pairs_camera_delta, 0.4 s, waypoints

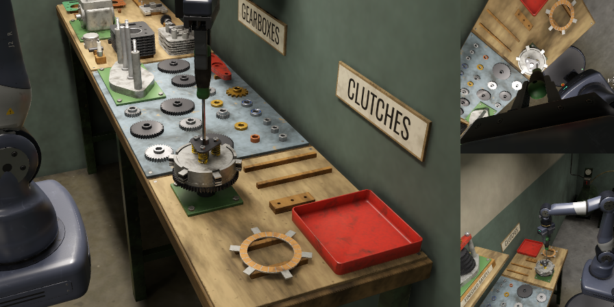R -48 -170 1080, 0 87 50, -11 49 -86, 31. Base. Camera 715, 0 -86 -51

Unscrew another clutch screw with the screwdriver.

position x=-3 y=+0 z=-1 rotation rx=-0.1 ry=+47.1 rz=+27.2 grip=-10
